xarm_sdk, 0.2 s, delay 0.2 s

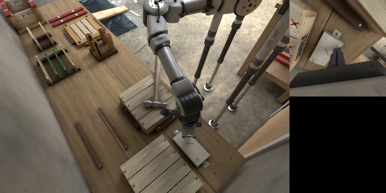R 685 214 44, -10 9 -99, -66 -75 0, 2. Base. Camera 932 329 686, -27 -47 -84, -81 59 -7
arm.set_servo_cartesian([685.1, 213.7, 43.8, -179.9, 7.7, -41.3])
arm.set_gripper_position(19)
base.move(0.0, 0.0, 0.0)

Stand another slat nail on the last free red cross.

arm.set_servo_cartesian([684.6, 209.6, 115.8, -179.9, 7.6, -41.3])
arm.set_gripper_position(0)
base.move(0.0, -0.1, 0.0)
